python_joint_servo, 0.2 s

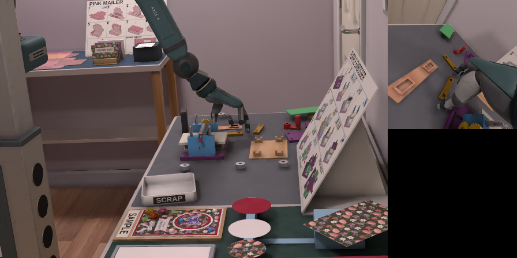R joints 78 67 89 -14 2, 208 -603 18, 2 -1 -100, 19 -98 1, 56, tips 15 -2 124, 16 95 125, 6 43 74. Torso joints 755. Base. Camera -1562 -910 591, 93 22 -30, 21 -98 -8
arm.servo_j([1.356, 1.175, 1.554, -0.243, 0.033])
arm.gripper.move(0.056)
arm.move_thumb(0.015, -0.002, 0.124)
arm.move_index(0.016, 0.095, 0.125)
arm.move_middle(0.006, 0.043, 0.074)
torso.move(0.755)
base.move(0.000, 0.000, 0.000)

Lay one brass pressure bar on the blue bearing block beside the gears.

arm.servo_j([1.357, 1.183, 1.548, -0.244, 0.036])
arm.move_index(0.016, 0.096, 0.125)
